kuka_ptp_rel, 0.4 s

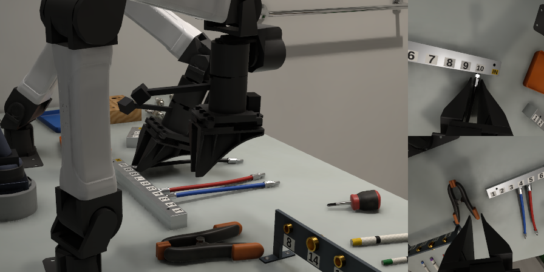R joints 19 -1 106 76 90 23, 266 -210 920, -2 0 -100, 8 100 0, 21. L joints 36 34 91 77 82 42, 261 91 823, -37 11 -92, -11 98 16, 19. Camera -97 -1124 1278, 36 88 -30, 93 -37 2

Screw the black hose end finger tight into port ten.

R: GRIP(21.0)
L: PTP_REL {A1 -1.35, A2 -2.12, A3 4.41, A4 -4.77, A5 -4.07, A6 -3.71}
L: GRIP(19.3)
